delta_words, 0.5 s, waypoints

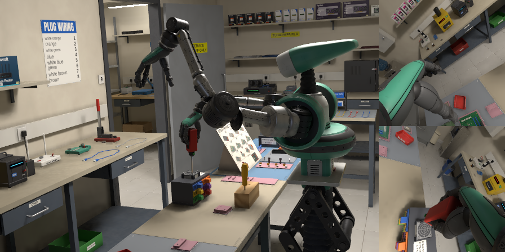R -14 459 2156, -1 100 1, -86 0 -52, 35, tips 16 22 124, 23 72 125, 5 72 125, -12 63 121, -28 67 109. L -126 138 1665, 0 100 0, 92 0 -40, 96, tips 15 12 123, 21 -106 124, 4 -106 125, -13 -107 122, -28 -104 102. Base. Camera 763, -1 18 98, 100 6 0

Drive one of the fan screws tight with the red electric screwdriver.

R right 2 down 6 away 2 tipright 1 close 15t506554470i498466486m500478491r501498499l500500500 L away 1 B500500500
